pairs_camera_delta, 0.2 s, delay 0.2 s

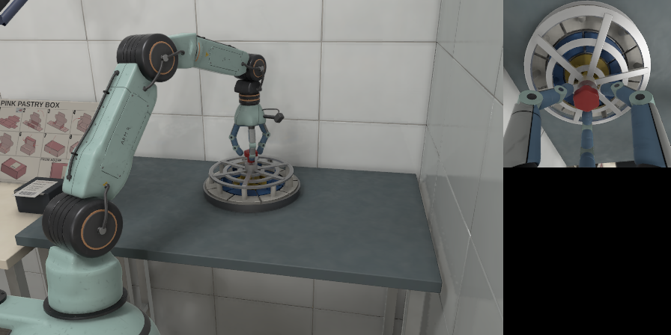R -3 -44 1381, 2 93 38, -80 24 -54, 47, tips 0 -32 146, 27 16 146, -27 16 146. Base. Camera 600, -2 -93 -37

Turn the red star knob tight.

position x=+0 y=+0 z=+0 rotation rx=+0.3 ry=+12.8 rz=+5.2 grip=-12 thumb thumb_x=+0 thumb_y=+7 thumb_z=+0 index index_x=-5 index_y=-3 index_z=+0 middle middle_x=+6 middle_y=-3 middle_z=+0 | base forward=+0 left=+0 turn_left=+0.0
